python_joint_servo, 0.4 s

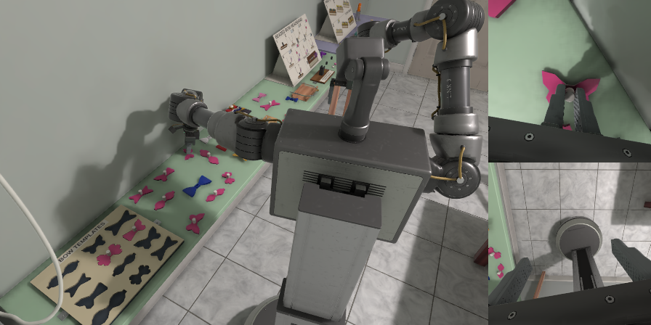R joints 148 -8 -132 99 -28 50 -157, 457 11 1310, 0 0 -100, 0 -100 0, 110. L joints 71 61 -97 53 -70 -3 20, 450 684 929, -8 15 -99, 89 45 0, 14. Torso joints 886. Base. Camera -660 65 1953, 72 22 -66, 29 -96 0
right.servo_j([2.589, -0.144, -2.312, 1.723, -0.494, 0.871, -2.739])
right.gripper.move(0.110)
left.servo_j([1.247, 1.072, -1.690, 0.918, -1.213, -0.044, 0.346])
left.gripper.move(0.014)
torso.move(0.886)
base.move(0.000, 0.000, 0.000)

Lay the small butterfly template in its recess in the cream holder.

right.servo_j([2.589, -0.144, -2.311, 1.724, -0.494, 0.871, -2.738])
left.servo_j([1.263, 1.083, -1.686, 0.934, -1.231, -0.051, 0.349])
left.gripper.move(0.000)
